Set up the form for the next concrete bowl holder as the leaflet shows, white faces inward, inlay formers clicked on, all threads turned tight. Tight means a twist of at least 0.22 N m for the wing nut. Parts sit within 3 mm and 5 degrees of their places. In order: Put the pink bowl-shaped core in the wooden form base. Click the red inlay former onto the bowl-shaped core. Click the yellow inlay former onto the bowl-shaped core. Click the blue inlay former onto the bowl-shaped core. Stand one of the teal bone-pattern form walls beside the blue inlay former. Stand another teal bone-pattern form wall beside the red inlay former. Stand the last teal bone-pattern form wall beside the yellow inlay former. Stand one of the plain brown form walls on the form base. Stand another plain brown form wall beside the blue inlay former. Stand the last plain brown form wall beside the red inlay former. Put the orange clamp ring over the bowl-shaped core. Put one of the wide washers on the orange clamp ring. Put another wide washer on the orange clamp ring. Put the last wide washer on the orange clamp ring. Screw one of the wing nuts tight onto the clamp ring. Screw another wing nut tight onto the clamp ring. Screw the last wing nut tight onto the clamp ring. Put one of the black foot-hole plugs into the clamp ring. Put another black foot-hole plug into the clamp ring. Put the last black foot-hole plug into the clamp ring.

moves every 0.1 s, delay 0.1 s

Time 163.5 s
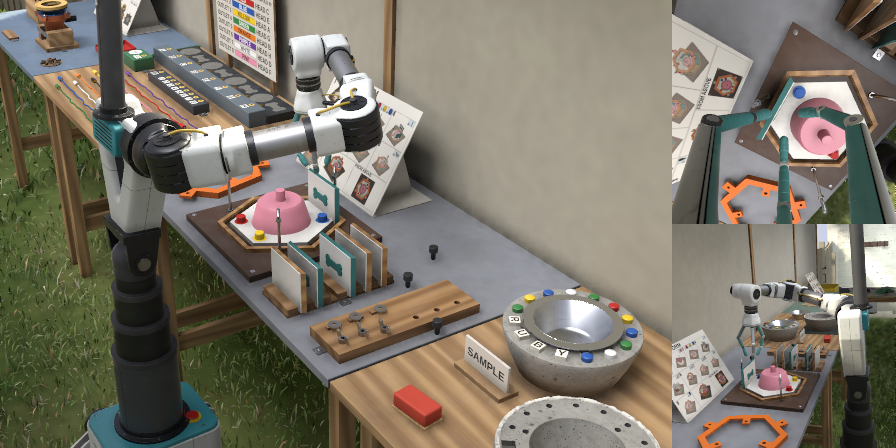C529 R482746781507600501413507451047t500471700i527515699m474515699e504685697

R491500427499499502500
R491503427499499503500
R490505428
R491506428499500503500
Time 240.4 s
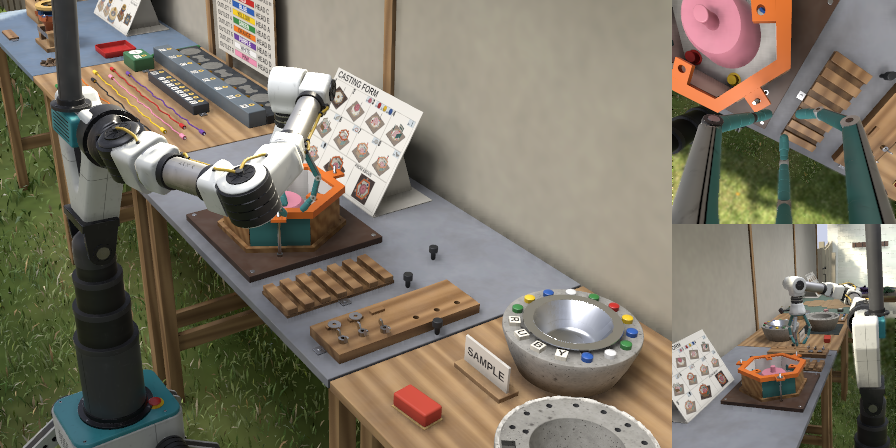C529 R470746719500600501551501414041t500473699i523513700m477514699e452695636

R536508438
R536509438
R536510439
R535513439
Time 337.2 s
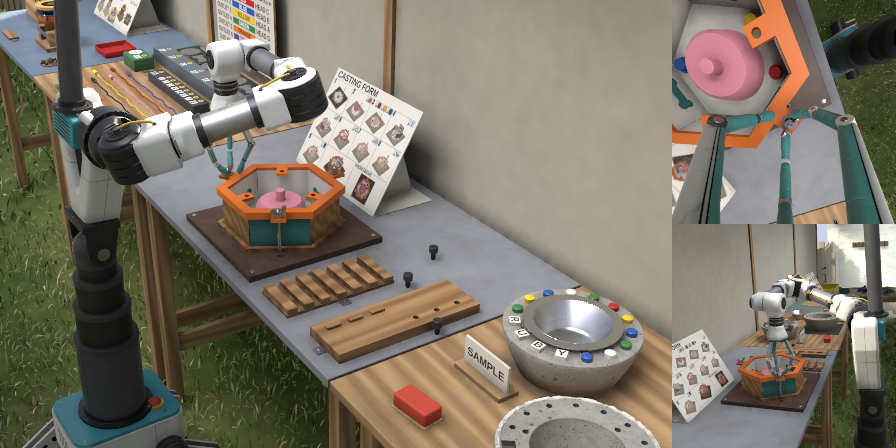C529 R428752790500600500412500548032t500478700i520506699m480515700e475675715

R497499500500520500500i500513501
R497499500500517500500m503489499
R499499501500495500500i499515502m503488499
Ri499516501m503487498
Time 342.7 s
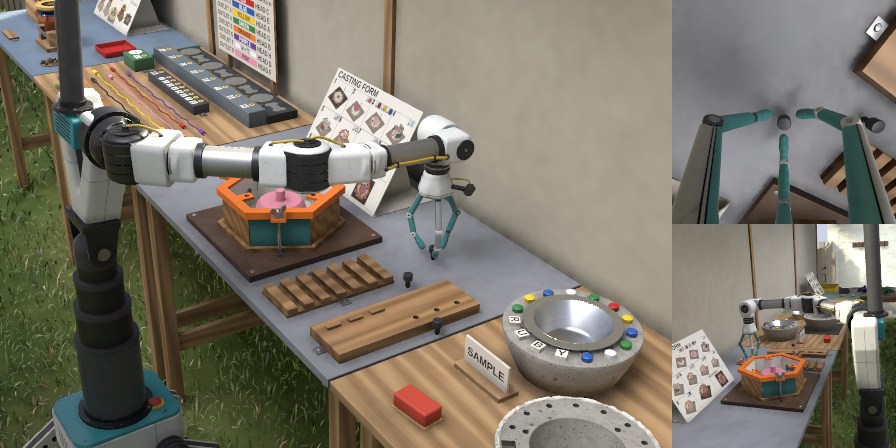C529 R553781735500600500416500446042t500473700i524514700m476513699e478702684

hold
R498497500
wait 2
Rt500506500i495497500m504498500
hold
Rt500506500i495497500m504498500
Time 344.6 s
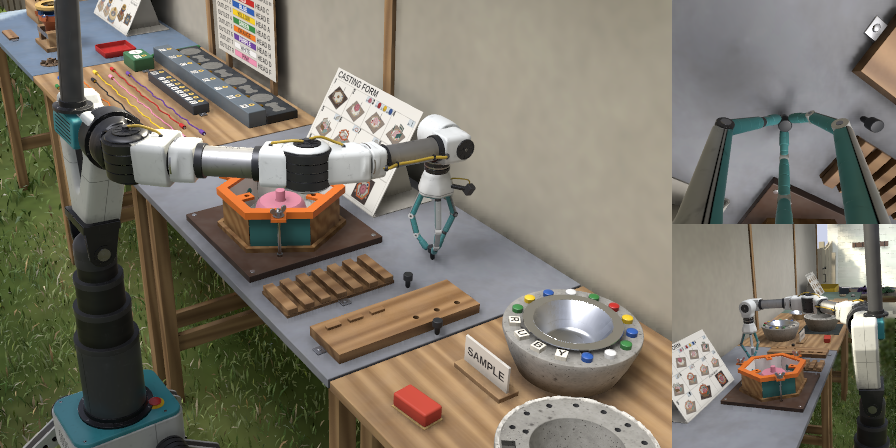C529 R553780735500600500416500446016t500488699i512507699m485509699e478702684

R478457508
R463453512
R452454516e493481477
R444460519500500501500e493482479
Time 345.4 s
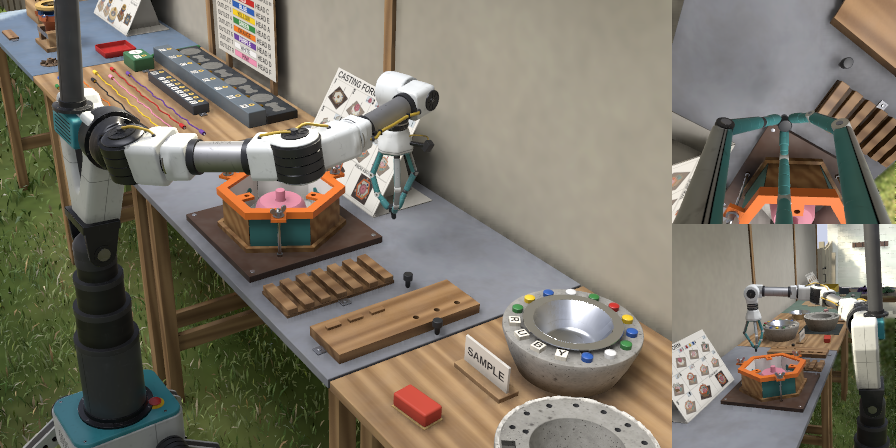C529 R527756744501600500416501446016t500489699i512507699m485509699e474691673

R434475523
R434476523
R434477523
R434480523e499489504
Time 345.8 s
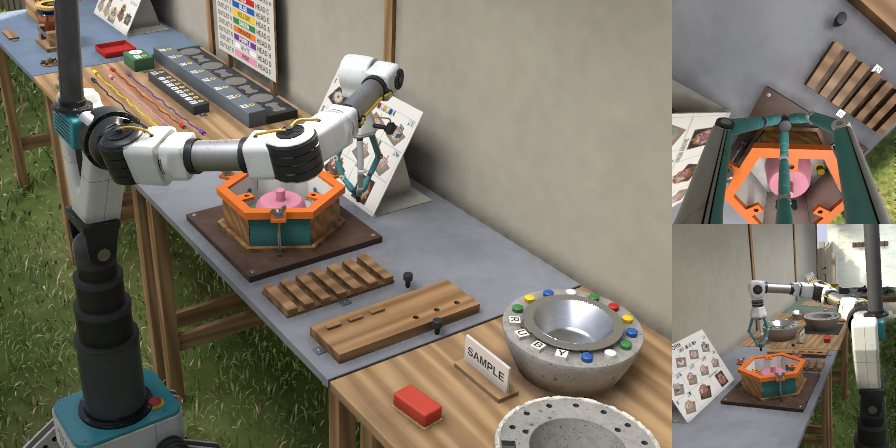C529 R503747753501600500416501446016t500489699i512507699m485509699e472688670

R433484523
R441493520
R455504515
R471509510
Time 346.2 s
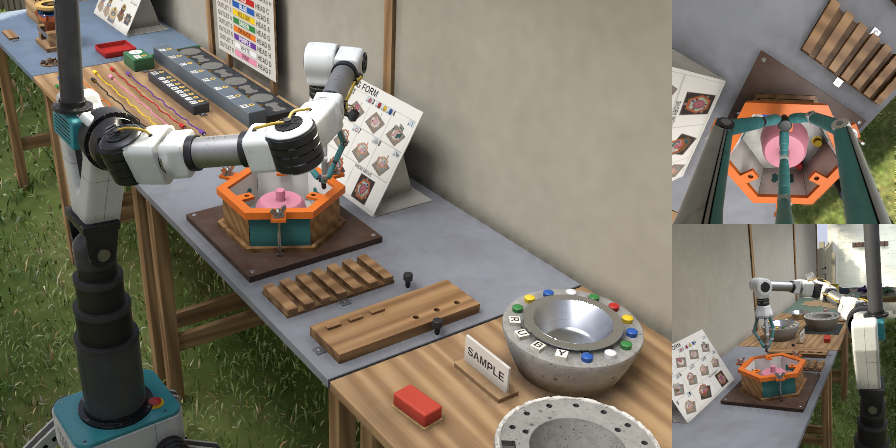C529 R485744759501600500416501446016t500489699i512507699m485509699e472685672

R485508505
hold
hold
hold
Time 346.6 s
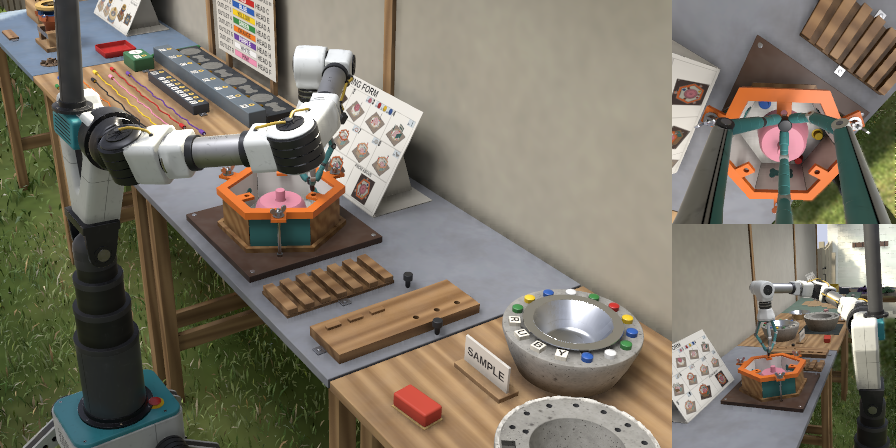C529 R480747761500600500416500446016t500489699i512507699m485509699e473686673

R499499500t500514495i479489491m522488491
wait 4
R499499500
hold
hold
R500500501500500501500
R502502501500500505500
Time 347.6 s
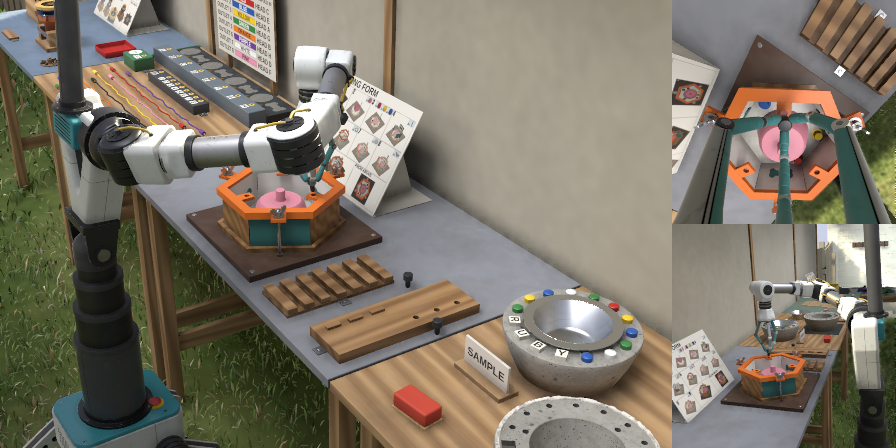C529 R481747761500600500416500446016t500489699i512508699m486509699e473686673

R504504500500500508500
R504505500500500508500
R502505500
R499506500
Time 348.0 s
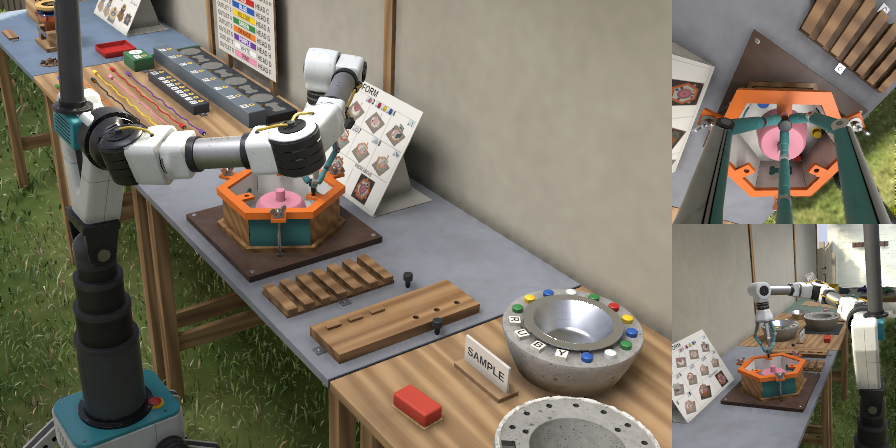C529 R482748761492600500416493446016t500489699i512508699m486509699e474688674

R498506500
R498506500
R499506500
R499506501
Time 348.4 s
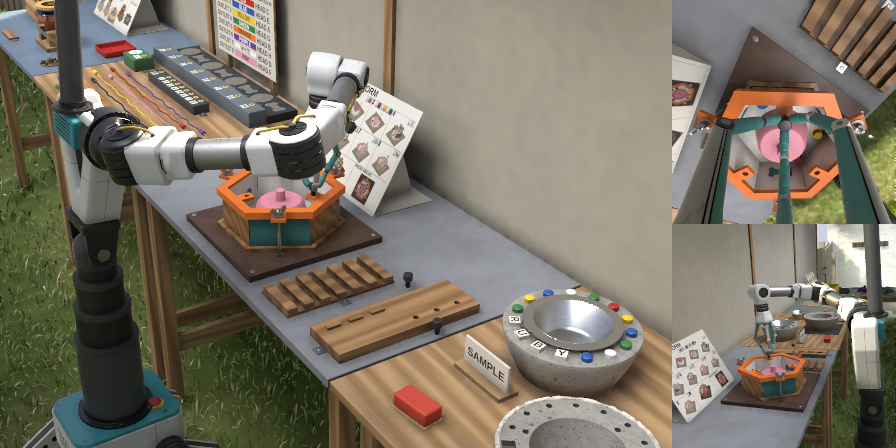C529 R482751760491600500416492446016t500489699i512508699m486509699e474689674

R499506501
R498507500
R498507500
R498506500
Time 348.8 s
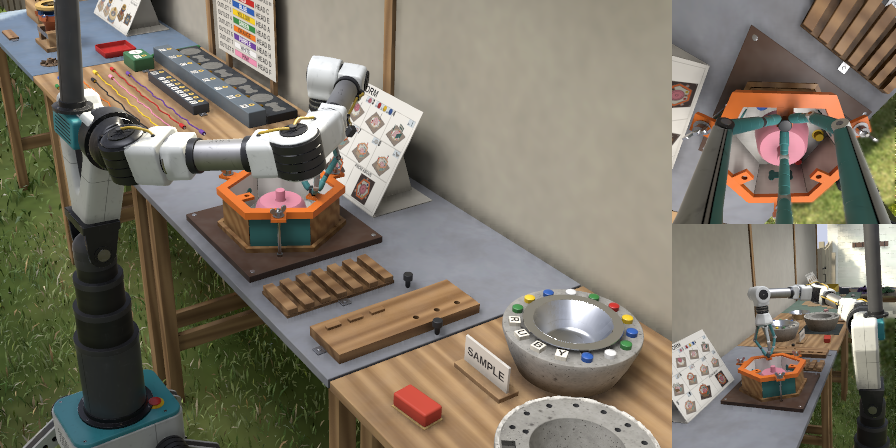C529 R482754761491600500416492446016t500489699i512508699m486509699e474690673

hold
hold
hold
Rt500509497i486493495m515492494
Rt500502499i497498499m504498499
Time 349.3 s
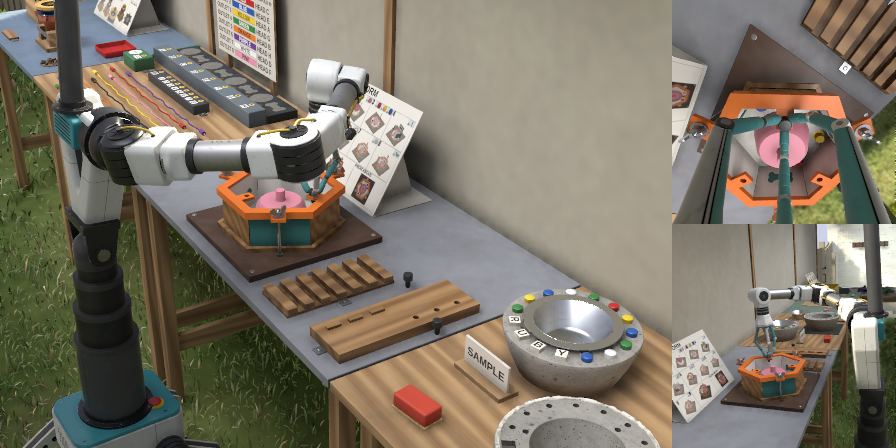C529 R482754761491600500416493446016t500489699i512508699m486509699e474691673

Rt500499500i501500500m499500500
R499498501t500498500i501501500m499501500
Rt500498500i501501500m499501500
R499497500t500498500i502501500m498501500
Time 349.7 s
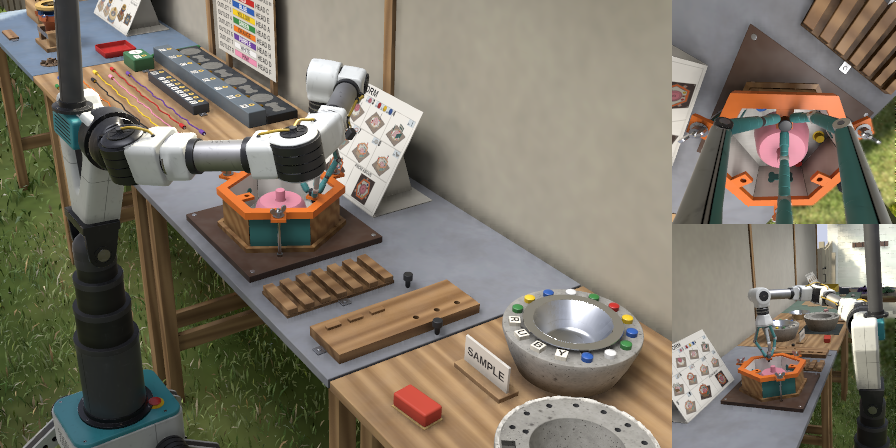C529 R482754761491600500416493446020t500487699i514509700m483510700e474690673

R500489500t500492500i506503500m495503500
R503480497t500488501i509505500m491504500
R514477485500501499500i508504500m494503500
R526481471499503499500t500494500m498501500
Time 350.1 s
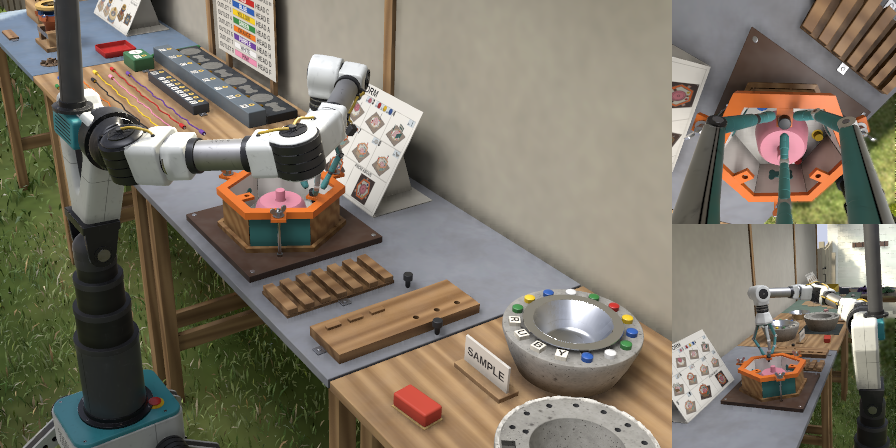C529 R483751760491600500416493446038t500476699i521513700m477514700e474690673

R537492458499505499500t500498500e489501469
R542502453499508498500
R544510451499509497500
R544514451499510497500
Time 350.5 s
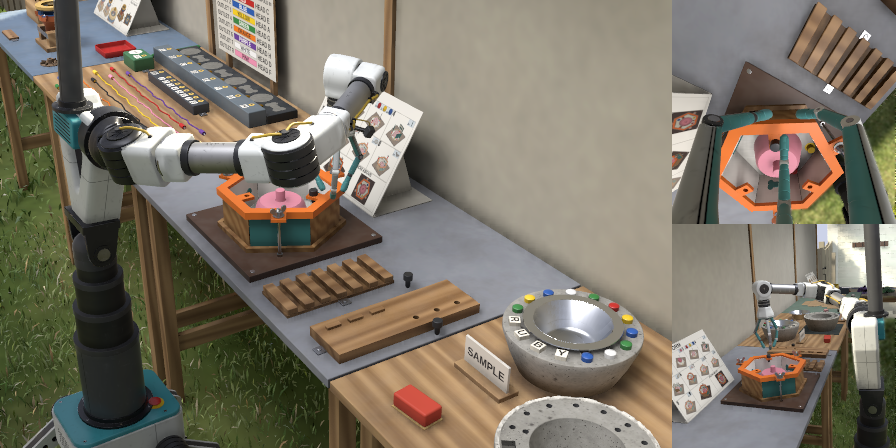C529 R495749747492600500413493452042t500473700i524514700m476514700e471689666

R544516451499510497500
R544517451499510497500
R543518451499510497500
R543519451499510497500
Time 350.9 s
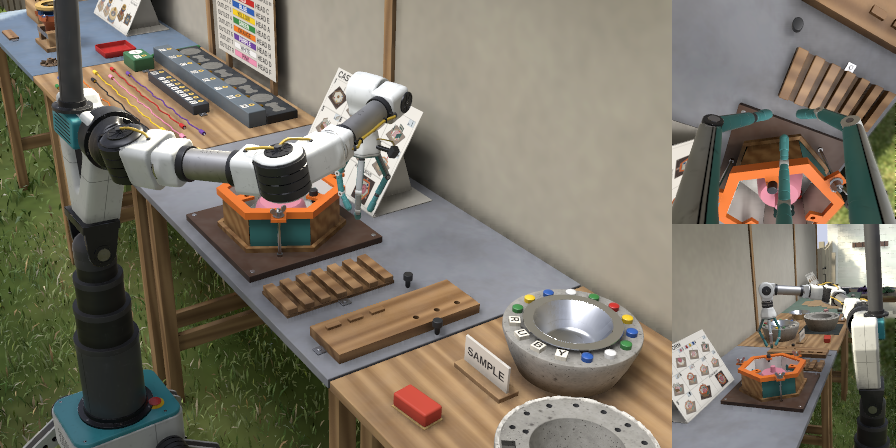C529 R510754731495600500408496462042t500473700i524514700m476514700e467693657

R543520452500510497500e492507485
R543521452500510496500
R541525454500509496500
R538528456499507497500
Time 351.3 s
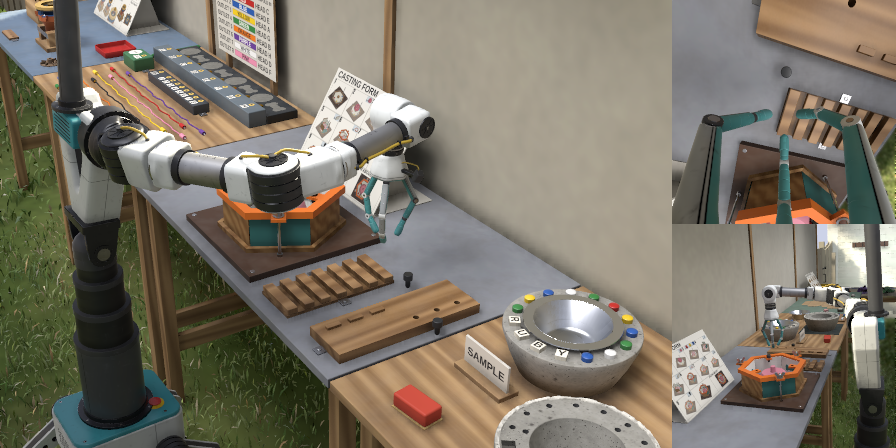C529 R526763713498600500403498474042t500473700i524514700m476514700e463696650

R529528466499505498500
R520525477
R510516488
R503508495
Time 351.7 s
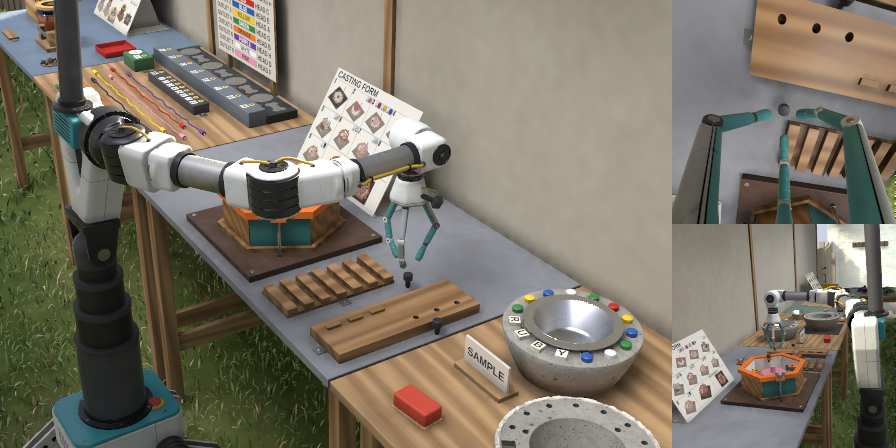C529 R535772704499600500402499478042t500473700i524514700m476514700e463699650

hold
hold
hold
hold
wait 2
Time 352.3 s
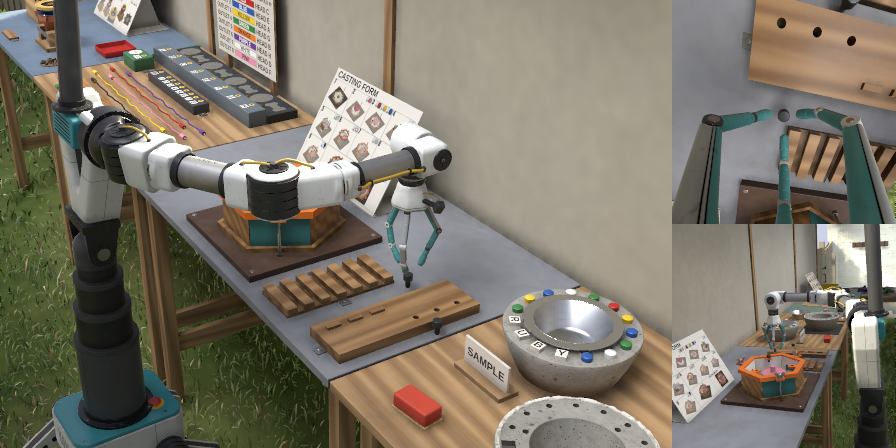C529 R535772703500600500402500478042t500473700i524514700m476514700e463699650

hold
hold
R498497501
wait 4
R498506501
R498514501
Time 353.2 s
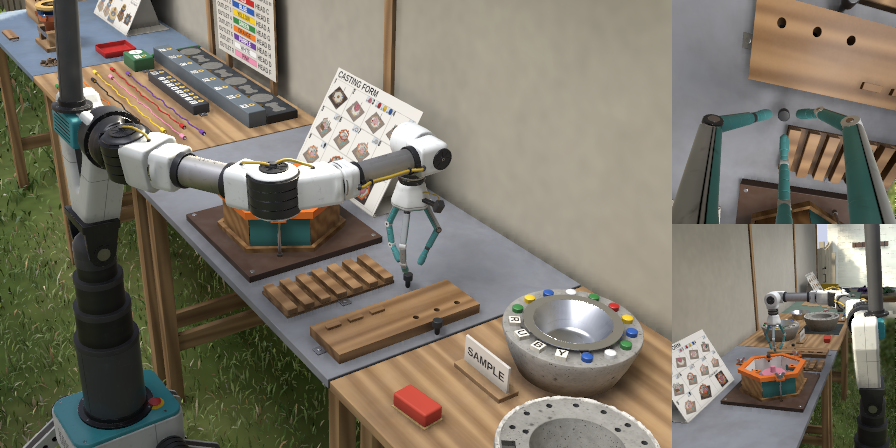C529 R535772703500600500402500478042t500473700i524514700m476514700e463699650

R498521500
R498522500
R499515500
hold
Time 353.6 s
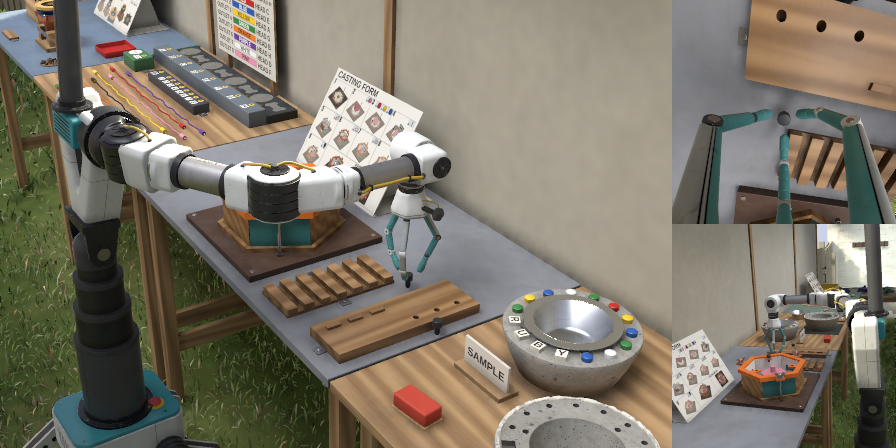C529 R535779703500600500402500478042t500473700i524514700m476514700e463701650

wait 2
R498499500
hold
Rt500505500i496497500m505497500
hold
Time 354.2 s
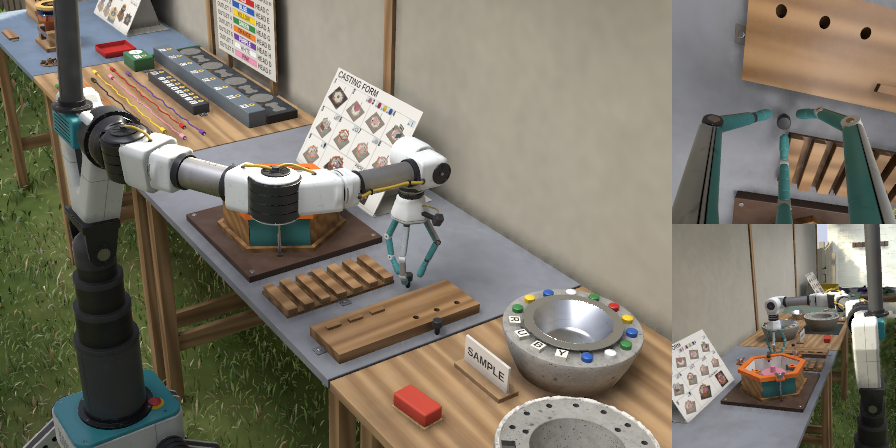C529 R535780703500600500402500478042t500473700i524514700m476514700e463701650

Rt500505500i495497500m505497500
Rt500505500i495497500m505497500
Rt500505500i495497500m504497500
Rt500505500i495497500m505497500
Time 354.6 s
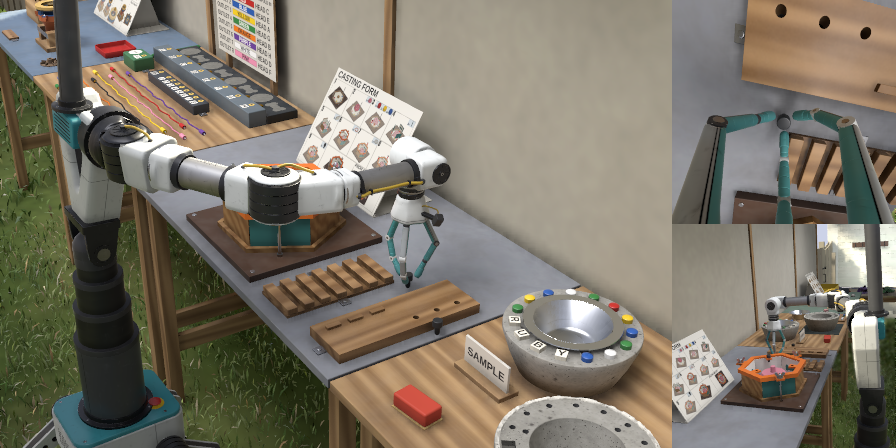C529 R535780703500600500402500478029t500479700i518510700m482511700e463701650

Rt500505500i495497500m505497500
Rt500505500i495497500m505497500
Rt500503499i496498499m504498499
Rt500509496i489493495m511493495
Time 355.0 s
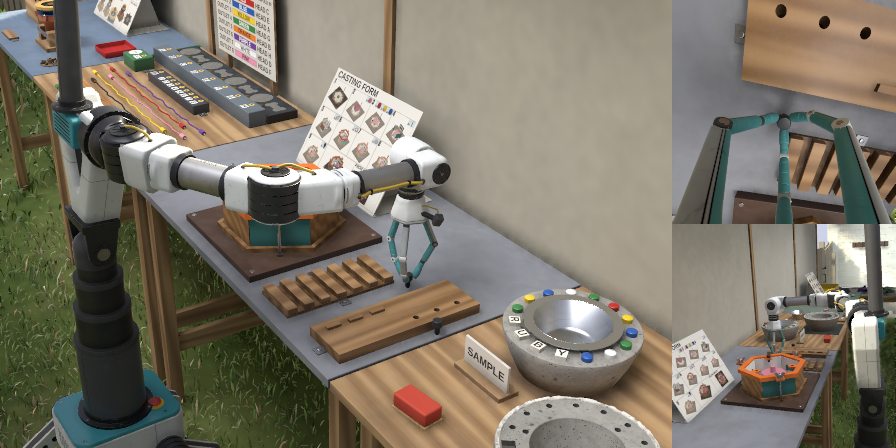C529 R535780703500600500402500478019t500484700i514508700m487508700e463701650

Rt500515494i481489491m519489491
Rt500517494i479488490m521488490
R498493501t500516494
R498483502i480488491m520488491
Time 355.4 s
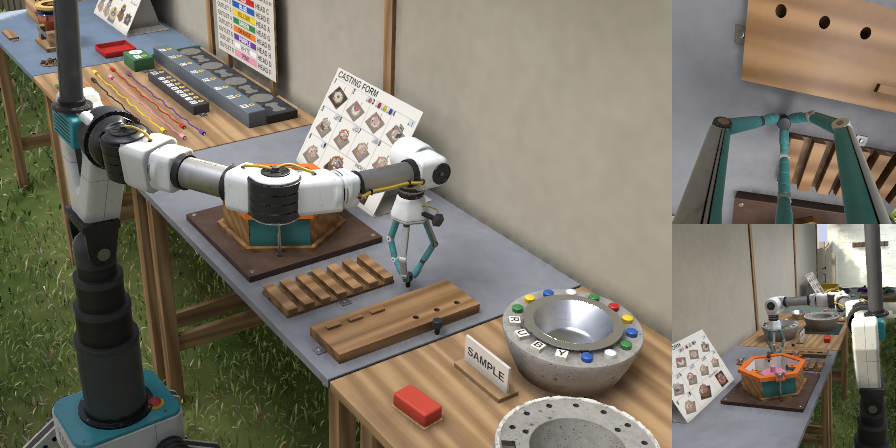C529 R535780703500600500402500478016t500486699i512507699m488507699e463701650

R493471508
R483461519500499500500t500515495
R473457530500498500500e501487502
R465457540500497500500e502485504
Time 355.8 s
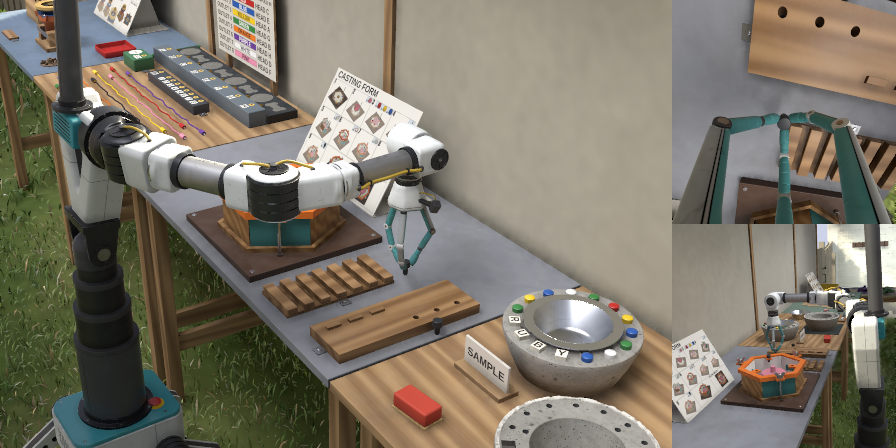C529 R532771707500600500403500478016t500486699i512507699m488508699e463700650

R461462546500496500500
R459466549500495500500
R457469550500494501500
R457471551500493501500
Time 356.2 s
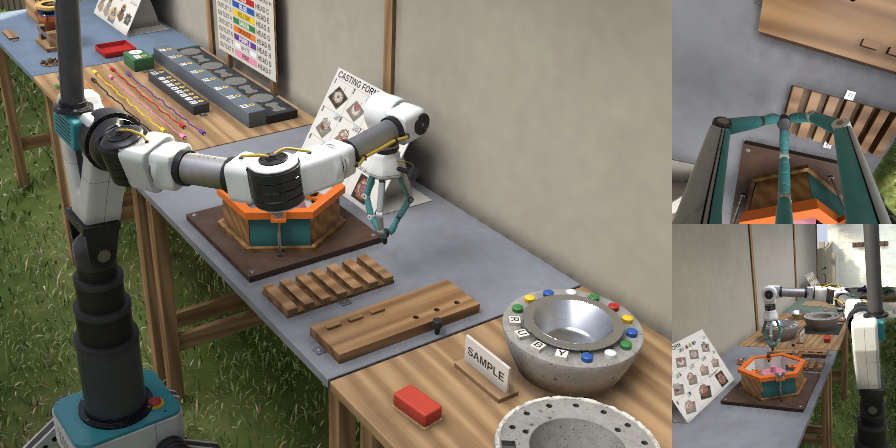C529 R520759722501600500404501473016t500486699i512507699m488508699e464695651

R456473551500493501500
R456474552500493500500
R455475552500493500500
R456476552500493500500e512487530
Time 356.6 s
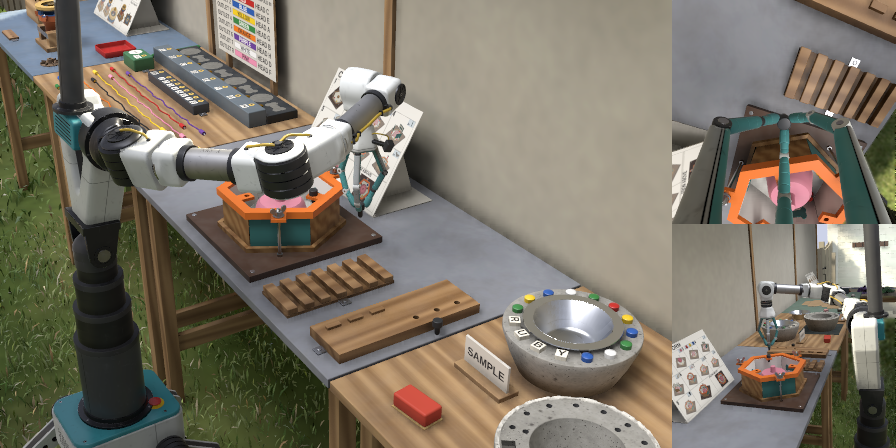C529 R507751738501600500406501466016t500486699i512507699m488507699e467692658

R455477552500494501500e511484531
R455478552500494501500
R455479552500494501500
R455481553500493500500
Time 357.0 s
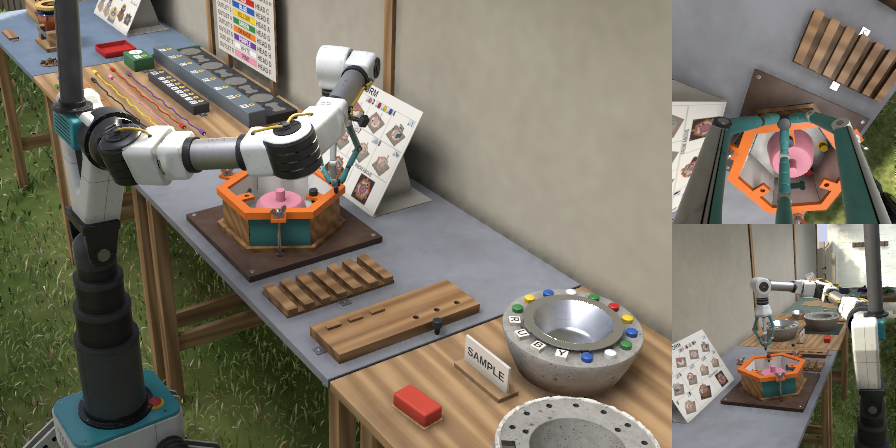C529 R493744755500600500409500459016t500486699i512507699m488508699e472686669

R455482553501493500500
R454484554501493500500
R454488554501494501500
R453492554500494501500e504489551
